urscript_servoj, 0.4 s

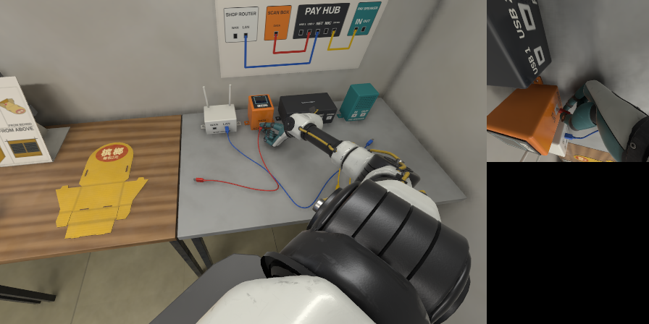R joints -3 55 78 81 -38 144, 480 -567 35, 97 20 -13, -12 -4 -99, 0, tips 16 37 124, 16 55 125, 6 45 65, -10 43 57, -22 41 52. Torso joints 387. Base. Head -43 52. Camera 53 -57 662, 44 -42 -79, -68 -74 1
servoj([-0.0522, 0.9551, 1.3532, 1.4074, -0.6622, 2.5058])
rq_move(255)
set_thumb([0.016, 0.037, 0.124])
set_index([0.016, 0.055, 0.125])
set_middle([0.006, 0.045, 0.065])
set_ring([-0.010, 0.043, 0.057])
set_little([-0.022, 0.041, 0.052])
set_torso([0.387])
set_base([0.000, 0.000, 0.0000])
set_head([-0.7446, 0.9008])

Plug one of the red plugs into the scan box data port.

servoj([0.0229, 0.9631, 1.2656, 1.5339, -0.7813, 2.4297])
rq_move(254)
set_thumb([0.019, 0.052, 0.118])
set_index([0.019, 0.039, 0.118])
set_middle([0.006, 0.045, 0.063])
set_base([0.000, 0.000, 0.0001])
